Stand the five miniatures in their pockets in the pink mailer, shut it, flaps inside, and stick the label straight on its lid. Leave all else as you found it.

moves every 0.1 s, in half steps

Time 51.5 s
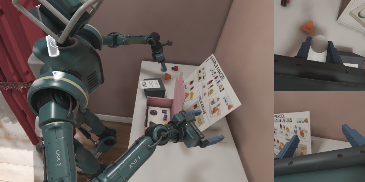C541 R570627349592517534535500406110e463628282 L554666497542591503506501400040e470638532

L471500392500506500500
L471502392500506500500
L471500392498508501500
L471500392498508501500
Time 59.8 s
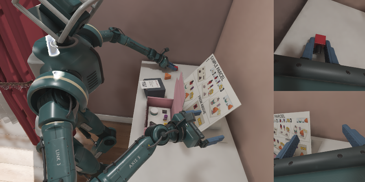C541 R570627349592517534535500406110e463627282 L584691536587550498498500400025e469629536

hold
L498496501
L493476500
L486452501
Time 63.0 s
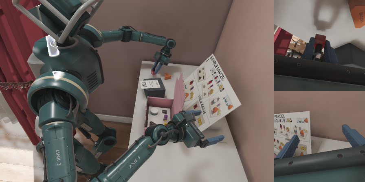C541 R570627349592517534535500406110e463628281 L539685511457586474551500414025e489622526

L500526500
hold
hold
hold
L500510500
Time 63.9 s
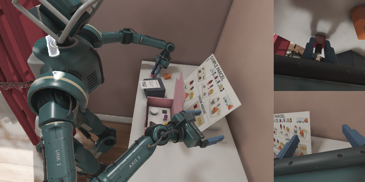C541 R570627349592517534535500406110e463627282 L539690511457586474551500414025e490625524

hold
hold
L500508500500500500522
hold
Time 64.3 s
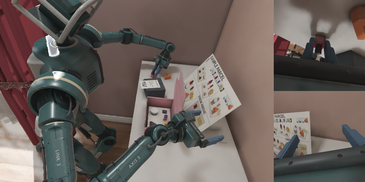C541 R570627349592517534535500406110e463628282 L539691511457587474551500414026e490625524

hold
hold
hold
L500498500
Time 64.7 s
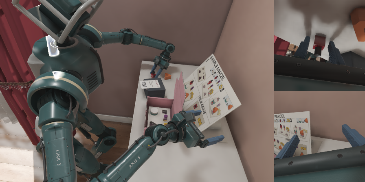C541 R570627349592517534535500406110e463628281 L539691511457587475551500414047e490626524

L500488500
L500470500
L504454502
L511442504500500497500e500470507
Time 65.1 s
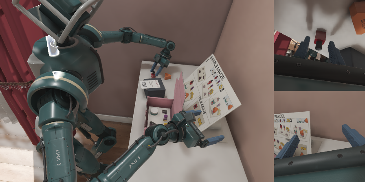C541 R570627349592517534535500406110e463628282 L540686511457587474551500414047e490624525

L522448506503504490523
L532466503508508481500
L539484498512510473500
L542492496514510469500
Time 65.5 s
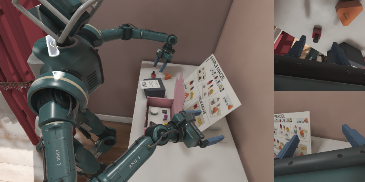C541 R570627349592517534535500406110e463627281 L546678512467592481547498412070e489619526

L542496496514510469500
L541496494514510469500
L539496496513510470500
L540494497513510470500
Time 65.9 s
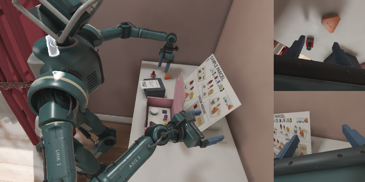C541 R570627349592517534535500406110e463627282 L554677510487599492539498408070e488618528

L540494497513510470500
L538494494514510472500
L532496496512508476500
L523496498507506482500
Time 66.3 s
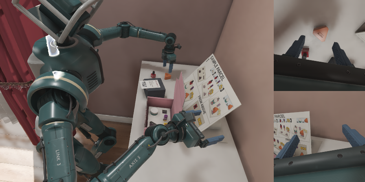C541 R570627349592517534535500406110e463627282 L562676510507600502532500405070e486617529

L514498499504502489500
hold
hold
hold
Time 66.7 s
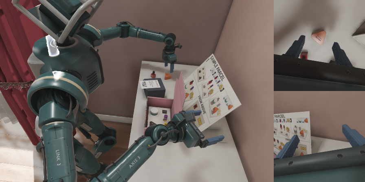C541 R570627349592517534535500406110e463627282 L564676509512599504532500405070e486617529

L500518500500500500491
L501538502
L502550503
L504550505e510510493
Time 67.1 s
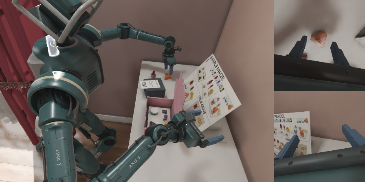C541 R570627349592517534535500406110e463627282 L564682510512599504532500405061e486620529

L505546504
L504536502500500500500
L501522502
L501508502
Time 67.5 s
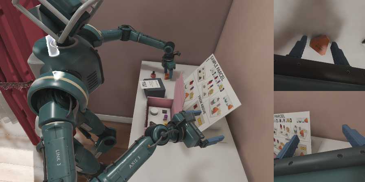C541 R570627349592517534535500406110e463627282 L565690510511599504531500405061e488621527

hold
L499500498500500500473
hold
hold
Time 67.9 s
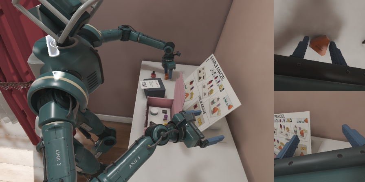C541 R570627349592517534535500406110e463627282 L565690510512599504531500405048e487622527

hold
hold
hold
L500496500
L497482500
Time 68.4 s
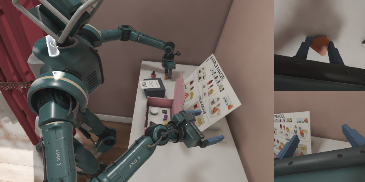C541 R570627349592517534535500406110e463627281 L565690510511599504531500405043e487621527

L493462498
L488442497
L486430495
L485426496
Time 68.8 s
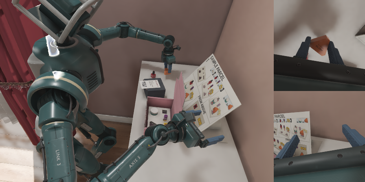C541 R570627349592517534535500406110e463627282 L563677509512599504531500405043e485618530

L486430495
L489442496
L490460497
L494480499
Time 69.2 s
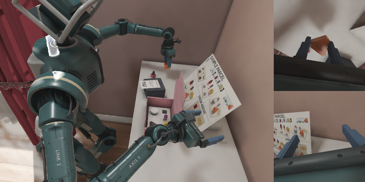C541 R570627349592517534535500406110e463627282 L560666509512599504532500405043e483614532

hold
hold
R500498500
R500490500e500490500 L500490500e500486500
R500476500e500474500 L500474500e500470500
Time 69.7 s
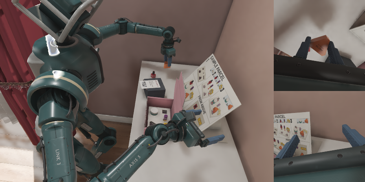C541 R570625349592517534535500406110e463627281 L560665509511599504532500405043e483613532

R500458500e500460500 L500458500e500458500
R500448500e500452500 L500450500e500452500
R500444500e502448499 L500446500e500450500
R500452500e500454500 L500450500e500454500
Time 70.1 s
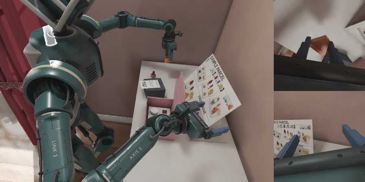C541 R570614349592517534535500406110e464617281 L560654509512599504532500405043e483603532

R500460500e500458500 L500458500e500458500
R500470500e498462501 L500468500e500462500
R500484500 Le500476500
hold
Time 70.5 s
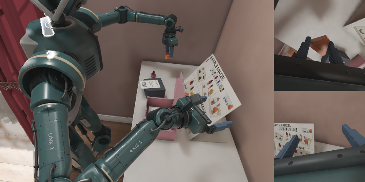C541 R570609349592517534535500406110e463610281 L560649509511599504532500405043e483595532

hold
hold
hold
B499499500
B493496500
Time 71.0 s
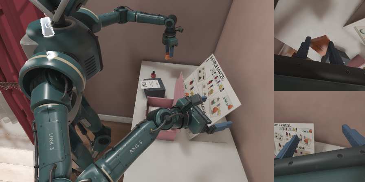C541 R570609349592517534535500406110e463610281 L560649509511599504532500405043e483595532

B480491500
B466484501
B455479501
B451476501
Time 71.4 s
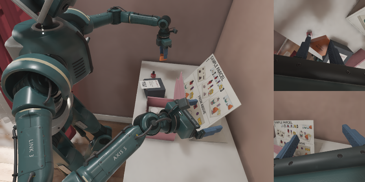C541 R558609343592517534535500406110e451610276 L548649503511599504532500405043e471595526

B452477501
B460481501
B473487501
B488494500
